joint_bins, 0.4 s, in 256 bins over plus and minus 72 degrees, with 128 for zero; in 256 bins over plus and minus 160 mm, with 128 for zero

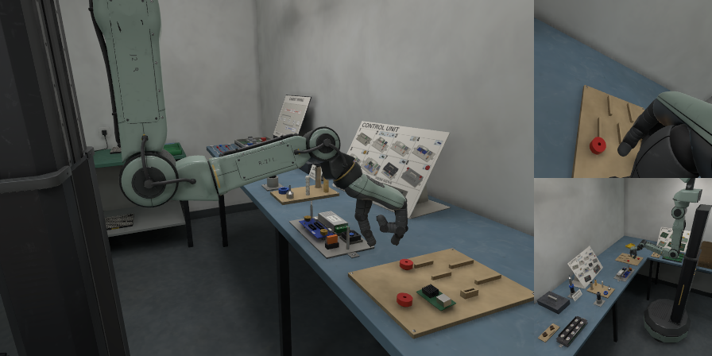R joints -1 -9 110 -17 -62 26, 535 -30 898, 8 -3 -100, 92 -37 8, 17, tips 20 31 149, 21 82 150, 7 52 90, -13 48 79. Torso joints 783. Base. Camera 120 -662 1255, 22 93 -27, 97 -25 -5

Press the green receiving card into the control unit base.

158 133 121 170 138 67 38 128 128 128 128 128 128 128 128 128 128 128 128 128 128 128 128
